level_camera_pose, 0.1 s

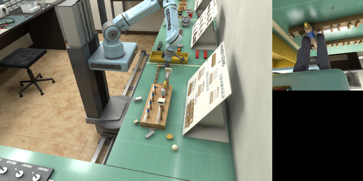R 138 721 1174, -25 97 5, -19 0 -98, 14. Base. Camera 743, -4 61 79, 100 7 0
R535680543475597505481500402014 B500500500

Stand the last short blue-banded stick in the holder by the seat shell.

R535680544475597505481500402000
